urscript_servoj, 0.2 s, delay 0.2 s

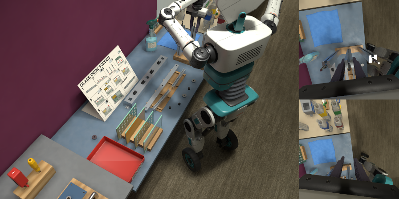R joints 120 53 -94 95 -70 108 -60, 440 -290 1118, 0 0 -100, -97 -25 0, 39. L joints 105 7 -91 84 105 -93 19, 434 -29 1021, 0 1 -100, -86 -52 0, 30. Torso joints 354. Base. Camera -737 989 2108, 56 -31 -77, -50 -87 -1
servoj([2.0921, 0.9275, -1.6425, 1.6628, -1.2144, 1.8820, -1.0450]) # right
rq_move(178) # right
servoj([1.8382, 0.1167, -1.5844, 1.4627, 1.8334, -1.6221, 0.3245]) # left
rq_move(195) # left
set_torso([0.354])
set_base([0.000, 0.000, 0.0000])

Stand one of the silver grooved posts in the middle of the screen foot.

servoj([2.0933, 0.9263, -1.6421, 1.6621, -1.2137, 1.8831, -1.0443]) # right
servoj([1.9488, 0.2219, -1.4996, 1.4806, 1.9234, -1.7487, 0.2775]) # left
rq_move(255) # left
set_base([0.000, 0.000, 0.0001])
